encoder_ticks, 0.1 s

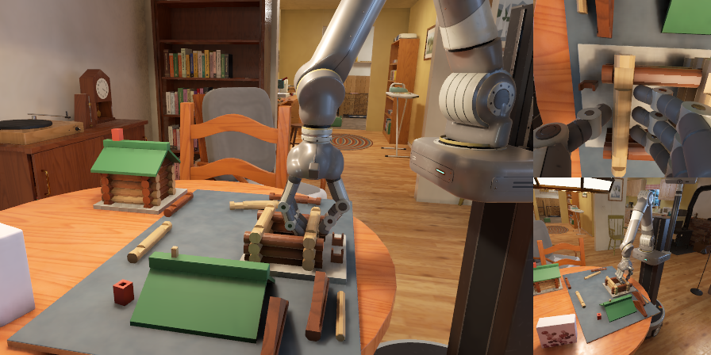R joints -16 19 -2 134 -6 31 19, 426 90 98, 0 0 -100, 97 -25 0, 25, tips 0 -26 175, 30 23 178, 0 23 178, -30 23 178. Torso joints 731. Base. Camera 566 832 404, -6 -96 -27, -100 5 2
1867,2269,2021,3572,1980,2400,2260,25,0,-26,175,30,23,178,0,23,178,-30,23,178,731,0,0,2048

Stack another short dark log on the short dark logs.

1865,2252,2019,3572,1973,2420,2256,28,0,-27,175,30,25,178,0,25,178,-30,25,178,731,0,0,2048
